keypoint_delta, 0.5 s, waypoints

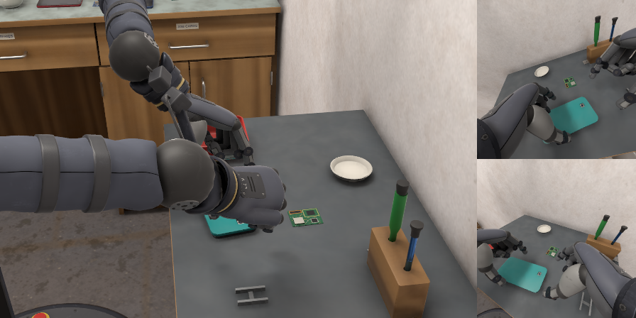R 4 528 674, -15 84 52, 96 0 28, 44, tips 15 7 126, 15 88 128, 6 44 73, -10 40 65, -21 39 58. L -30 555 786, 9 94 -32, -96 0 -28, 53, tips 15 -1 125, 15 -93 126, 6 -44 74, -10 -40 65, -22 -39 59. Base. Camera 1489, 0 56 83, 100 1 0

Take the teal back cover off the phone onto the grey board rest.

R500500500486500496514500504t500490498i500509497m500500501r500500501l500500501 L506539478507500502495500498t501502499i501498499m500500501r500499500l501499501 B500500500
